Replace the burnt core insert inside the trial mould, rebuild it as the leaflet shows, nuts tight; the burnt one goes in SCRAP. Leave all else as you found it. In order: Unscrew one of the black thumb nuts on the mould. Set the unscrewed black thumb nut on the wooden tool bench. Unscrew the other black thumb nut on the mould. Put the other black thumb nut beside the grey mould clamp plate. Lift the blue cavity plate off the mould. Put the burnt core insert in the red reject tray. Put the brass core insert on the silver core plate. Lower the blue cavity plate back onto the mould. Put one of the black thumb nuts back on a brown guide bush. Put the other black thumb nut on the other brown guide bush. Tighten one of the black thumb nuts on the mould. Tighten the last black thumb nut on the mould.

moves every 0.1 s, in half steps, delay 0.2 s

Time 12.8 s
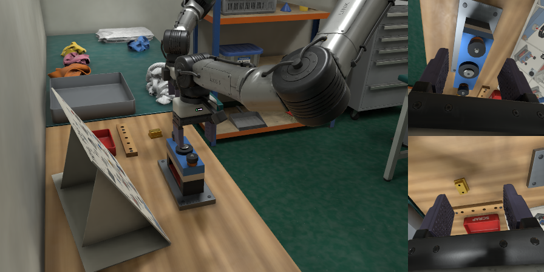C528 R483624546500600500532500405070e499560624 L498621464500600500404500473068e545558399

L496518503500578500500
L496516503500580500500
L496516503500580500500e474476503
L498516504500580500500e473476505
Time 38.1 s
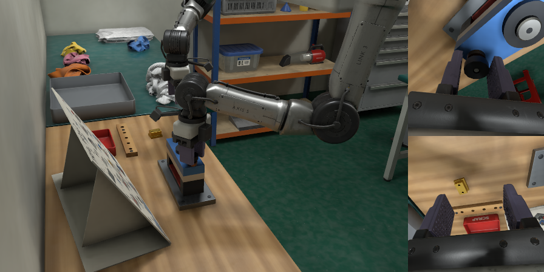C528 R483624546500600500532500405070e499560624 L497633466500600500559500581037e576595449

L501500498500614500500e477480424
L500500500500616500500
L500500500500616500500
L500500500500614500500e469472436
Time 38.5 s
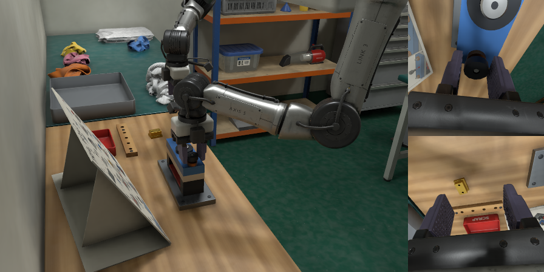C528 R483624546500600500532500405070e499560624 L497633466500600500599500515037e572591434

L500500500501614498500
L501500498501614498500
L500500500500614500500
L500500500500614500500
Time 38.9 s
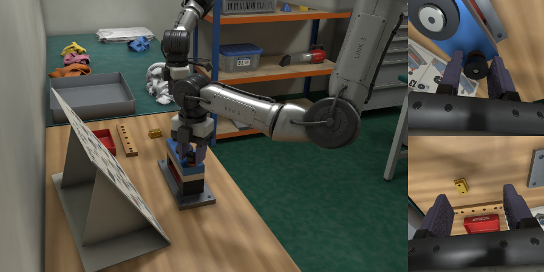C528 R483624546500600500532500405070e499560624 L497633466500600500578500437037e565585422

L500498500501616498500e462460455
L498498499501616498500
L498500499500614500500
L500500500500614500500
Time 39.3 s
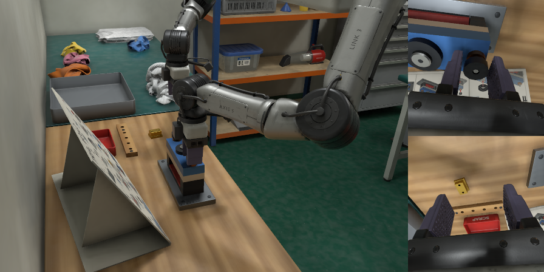C528 R483624546500600500532500405070e499560624 L497633466500600500505500400037e558578413

L502500501501616498500
L500498500501616498500
L498500499500614500500e464458478
L500500500502614501500
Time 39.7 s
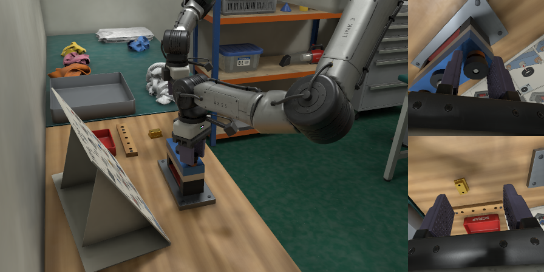C528 R483624546500600500532500405070e499560624 L497633466500600500429500429037e551570407

L500500500500614500500
L500498500500616500500
L499498502500616500500
L500498500501616498500
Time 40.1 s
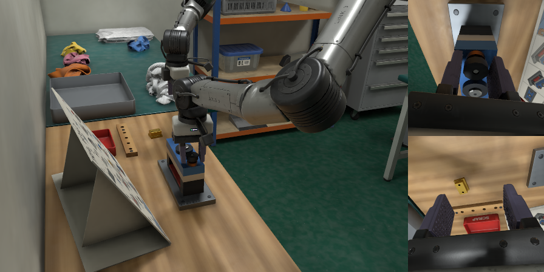C528 R483624546500600500532500405070e499560624 L497633465500600500400500504037e544562404

L500500500501610498483
L500500500500592500500
L500500500500570500500
L500500500500538500500e485482499
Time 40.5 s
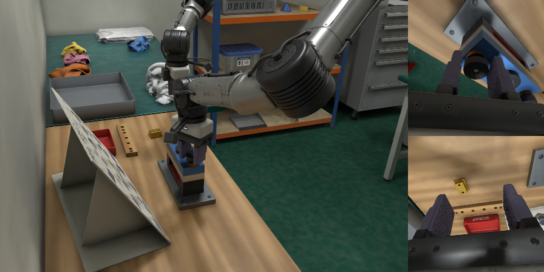C528 R483624546500600500532500405070e499560624 L497633465500600500434500575037e538555403

L500500500500514500500
hold
hold
hold
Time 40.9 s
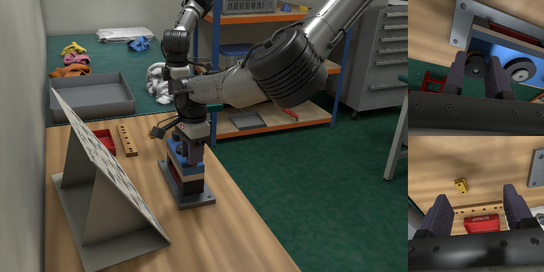C528 R483624546500600500532500405070e499560624 L497633466500600500455500589029e536552403

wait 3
L500502500
hold
hold
L500502500500456500500
L500502500500412500500
L500502500500392500500
L500502500500392500500
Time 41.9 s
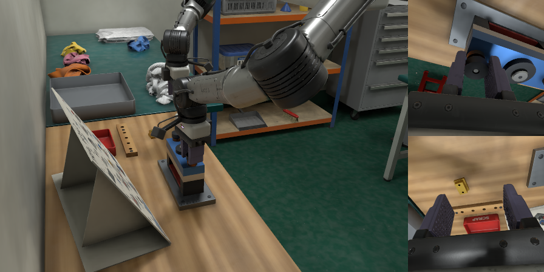C528 R483624546500600500532500405070e499560624 L497633466500600500438500578029e539555403

L500502500500392500500
L500502500500392500500
L500502500500390500500
L500502500500390500500e530534512
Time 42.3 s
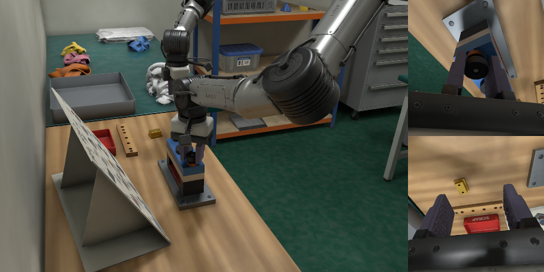C528 R483624546500600500532500405070e499560624 L497633466500600500401500512029e545563404

L500502500500392500500
L500502500500392500500
L500502500500392500500
L500502500500392500500
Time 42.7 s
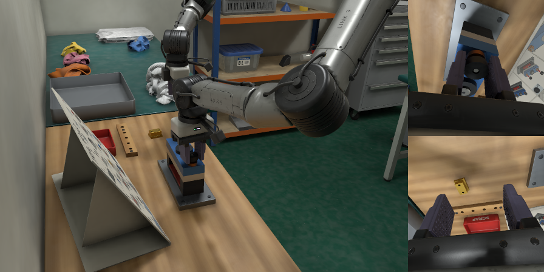C528 R483624546500600500532500405070e499560624 L497633466500600500421500439029e552570407

L500502500500392500500
L500502500500392500500
L500502500500392500500e530532530
L500502500500392500500
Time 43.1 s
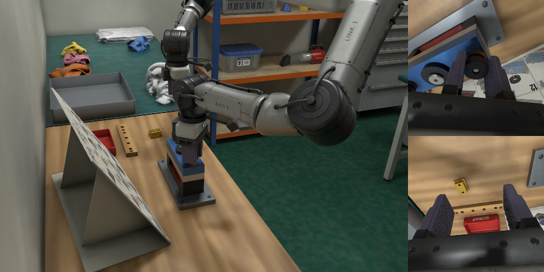C528 R483624546500600500532500405070e499560624 L497633466500600500486500401029e559578413

L500502500500390500500
L500502500500390500500
L500502500500392500500
L500502500500394500500e528528547
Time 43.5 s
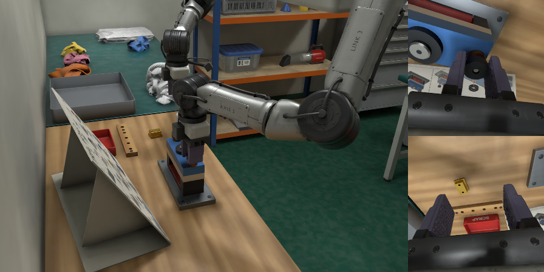C528 R483624546500600500532500405070e499560624 L497633466500600500561500420029e565585421

L500502500500392500500
L500502500500392500500
L500502500500392500500e526524561
L500502500500392500500
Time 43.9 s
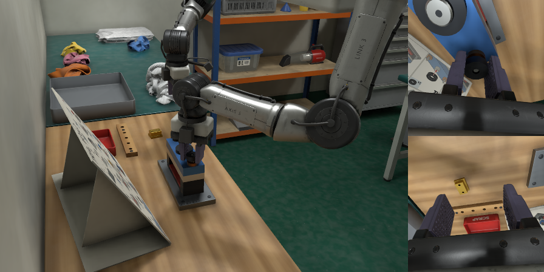C528 R483624546500600500532500405070e499560624 L497633466500600500599500486029e571591432

L500502500500392500500
L500500500500400500500e518516564
L500496500500436500500
L500492500
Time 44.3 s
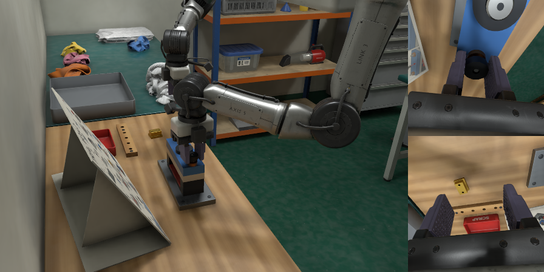C528 R483624546500600500532500405070e499560624 L497633466500600500581500559029e576595446

L500492500500496500500
hold
hold
hold
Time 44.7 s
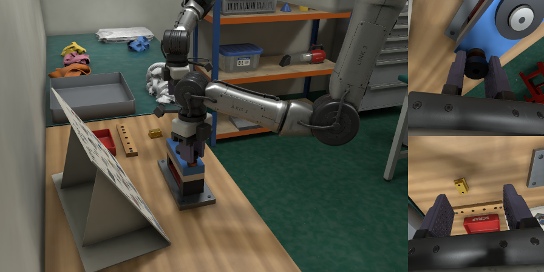C528 R483624546500600500532500405070e499560624 L497631465500600500567500574029e576595448

L500480500500502500500
R500500496500500500480 L504464497500506500500
R502496474500508500500 L514468485500516500500
R503494448500518500500 L530490470500528500500
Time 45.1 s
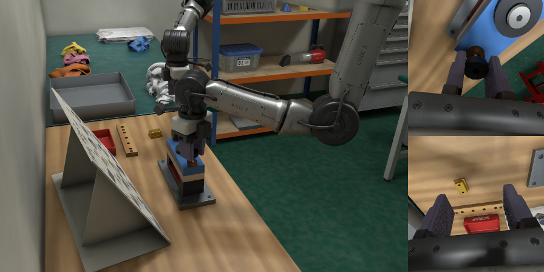C528 R483624546500600500532500405070e499560624 L497628465500600500569500573029e576595447

R504494418498534499500 L545520453498546499500
R505494398500548500500 L555546447500564500500e553488414
R505494389500558500500 L553560446500576500500e551482409
R507498385500564500500 L550566448500580500500e543478416
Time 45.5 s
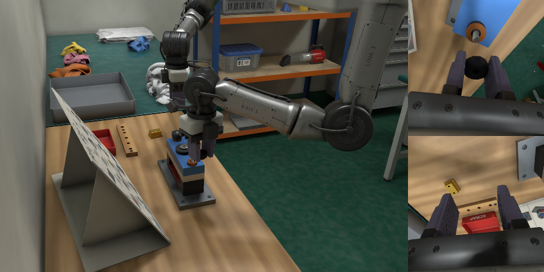C528 R484622531500600500510500400050e500572611 L505631458500600500588500547029e583594435

R507506390500566500500 L544570455500580500500e536476426
R504514395499562502500 L544572459500578500500e530474434
R504530413499552502500 L542578460500574500500
R504544437500540500500 L535582464502568501500
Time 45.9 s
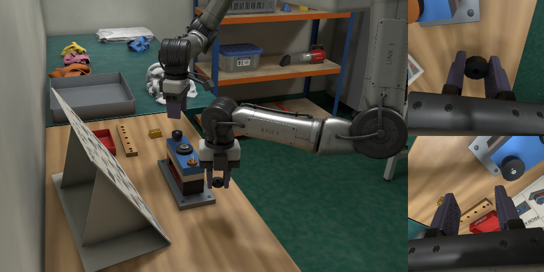C528 R485623507500600500464500407050e504586586 L515645448500600499600500491029e591589419

R502548468500526500500 L524572478503550499500
R501542489500516500500 L512554490500528500500
R499526502 L503530499500512500500
R499512502499502502470 L502514501500504500521
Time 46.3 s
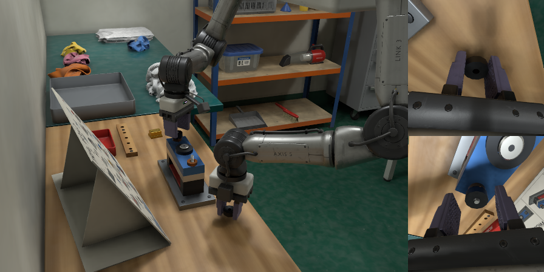C528 R485632498500600500445500417050e509590576 L520660442500600500590500456029e592587415

hold
hold
R499500502
hold
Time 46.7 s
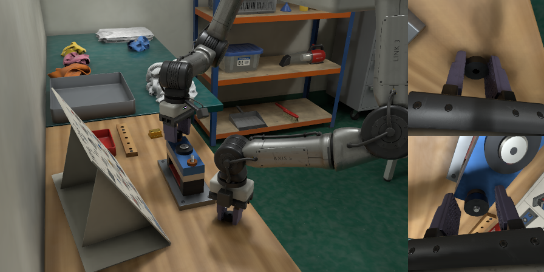C528 R485634499499600500444500417046e510591577 L521662442500600500589500454038e592587415

hold
hold
hold
hold
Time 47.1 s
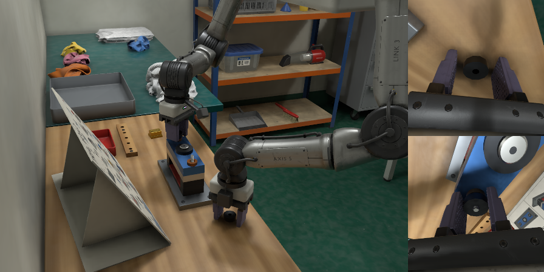C528 R485634499499600500444499417031e510591577 L521662442500600500589500454050e592587415

hold
R502500501501454498500e467486508 L498478499500504500500
R500500500501408498500 L496456498500512500530
R500500500500388500500 L493446492500524500500
R501500503502386501500 L494452490500532500500
R501500503502386501500e436462509 L492456489500536500500
